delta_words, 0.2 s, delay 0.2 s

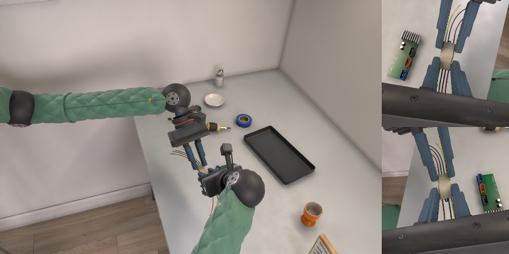R 50 699 559, -37 62 69, 88 0 47, 22. L 30 699 597, 34 73 -60, -88 1 -48, 20. Camera 804, 0 68 74, 100 -1 0

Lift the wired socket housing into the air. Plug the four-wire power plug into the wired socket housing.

R left 4 down 1 away 10 tipaway 0 close 22 L right 5 near 10 tipaway 0 close 20
